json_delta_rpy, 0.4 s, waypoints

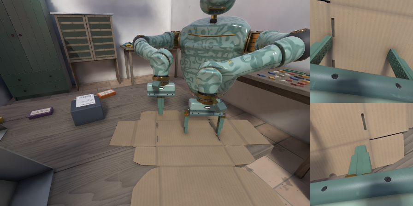R 628 -37 44, 14 7 -99, 56 -83 1, 0. L 623 147 16, 10 6 -99, 49 -87 0, 110. Base. Camera 1064 240 365, -72 -50 -48, -57 82 -1

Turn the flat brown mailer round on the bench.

{"right": {"position": {"x": -27.2, "y": -14.1, "z": -28.0}, "rotation": {"roll": 0.5, "pitch": -0.4, "yaw": 0.8}}, "left": {"position": {"x": 0.0, "y": 0.0, "z": -0.7}}, "base": {"forward": 0.1, "left": 0.1, "turn_left": 0.0}}
